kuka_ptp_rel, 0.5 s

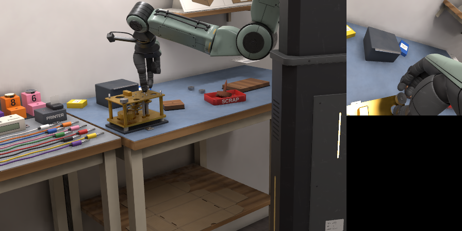R joints -62 10 97 -36 -95 68, 414 384 112, 0 -1 -100, 97 -23 0, 31, tips 19 31 148, 31 80 150, 8 81 150, -13 49 74. Torso joints 809. Base. Camera -1269 537 510, 95 -14 -29, -15 -99 -4

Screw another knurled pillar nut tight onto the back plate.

PTP_REL {A1 8.91, A2 -7.15, A3 8.88, A4 19.67, A5 18.26, A6 -40.84}
GRIP(29.3)
SET_thumb({thumb_x 0.9, thumb_y 0.7, thumb_z 0.0})
SET_index({index_x -0.3, index_y -1.1, index_z 0.7})
SET_middle({middle_x 1.0, middle_y -1.1, middle_z 0.0})
SET_ring({ring_x 0.1, ring_y -0.1, ring_z 2.8})
